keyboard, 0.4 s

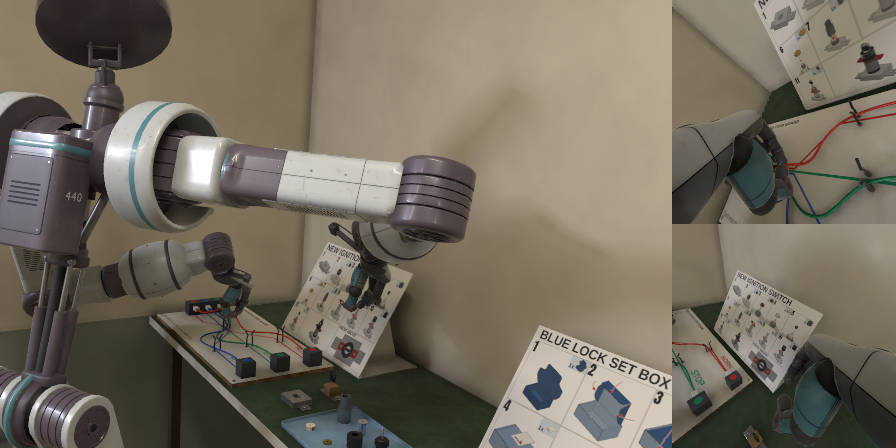R 79 475 1570, -30 95 10, 54 8 84, 9, tips 24 37 133, 26 79 135, 9 54 93. L -264 616 1897, -18 98 12, -38 4 -93, 0, tips 25 -47 133, 28 -65 135, 9 -56 79. Base. Camera 1481, 1 17 99, 100 -6 0

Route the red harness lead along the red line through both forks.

L> d12 w3 k1 e4 l3
